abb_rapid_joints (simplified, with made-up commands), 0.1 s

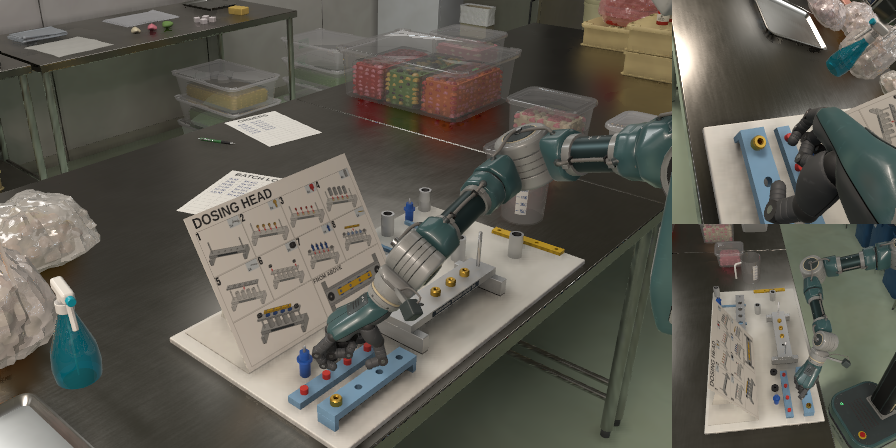R joints 70 31 -97 101 37 -54 61, 529 32 90, -2 0 -100, 88 47 -2, 29, tips 16 17 107, 16 77 108, 6 44 74, -10 40 66, -21 39 60. Torso joints 776. Base. Camera 118 928 861, 39 -80 -45, -90 -43 -1
MoveAbsJ [69.7,30.7,-97.4,101.4,37.1,-54.2,60.5], v10, fine, tool0;
g_MoveTo 28.6;
Set_thumb [15.8,16.8,106.7];
Set_index [16.0,77.1,107.8];
Set_middle [6.3,43.7,74.3];
Set_ring [-9.7,40.2,65.9];
Set_little [-21.0,38.8,60.0];
Set_torso [776.1];
Set_base [0.0,0.0,0.0];

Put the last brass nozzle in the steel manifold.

MoveAbsJ [68.0,25.0,-97.0,95.4,35.7,-54.0,60.7], v300, fine, tool0;
g_MoveTo 28.7;
Set_thumb [15.2,16.9,106.5];
Set_index [15.9,76.9,107.8];
Set_middle [6.4,43.7,73.7];
Set_ring [-9.7,39.7,65.2];
Set_little [-21.0,38.9,59.4];
